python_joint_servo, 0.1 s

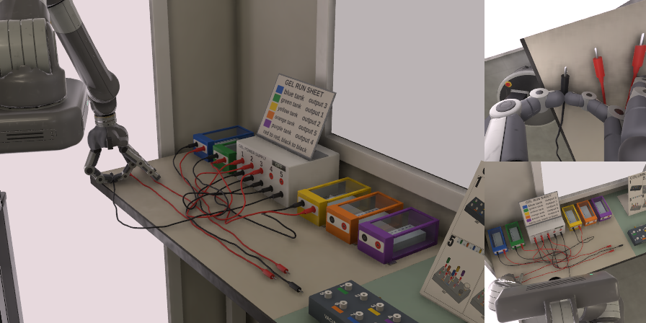R joints -96 63 -23 108 56 24 12, 190 463 784, 4 1 -100, 99 12 4, 0, tips 0 -14 157, 30 116 164, 0 9 158, -30 120 161. Torso joints 887. Base. Camera 293 -1493 1590, 13 92 -36, 99 -14 -1
arm.servo_j([-1.672, 1.100, -0.398, 1.889, 0.971, 0.414, 0.215])
arm.gripper.move(0.000)
arm.move_thumb(0.000, -0.014, 0.157)
arm.move_index(0.030, 0.116, 0.164)
arm.move_middle(0.000, 0.009, 0.158)
arm.move_ring(-0.030, 0.120, 0.161)
torso.move(0.887)
base.move(0.000, 0.000, 0.000)

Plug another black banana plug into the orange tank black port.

arm.servo_j([-1.687, 1.070, -0.417, 1.909, 0.948, 0.433, 0.227])
arm.move_thumb(0.000, -0.012, 0.157)
arm.move_index(0.030, 0.113, 0.166)
arm.move_middle(0.000, 0.006, 0.157)
arm.move_ring(-0.030, 0.112, 0.167)
